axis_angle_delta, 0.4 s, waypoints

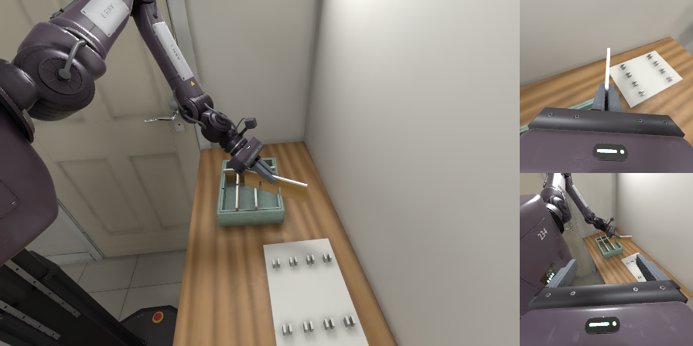R 317 -63 516, -10 92 -38, 99 11 0, 110. L 365 483 187, 80 -1 -61, -1 -100 0, 5. Base. Camera 547 5 635, -32 69 -64, 92 40 -2

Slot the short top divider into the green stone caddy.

right position: 0.0 0.0 0.0
left position: -9.1 4.3 -1.3; rotation: 0.02 0.01 1.00 22.7; gripper: 0.0
base: 0.0 0.0 0.0
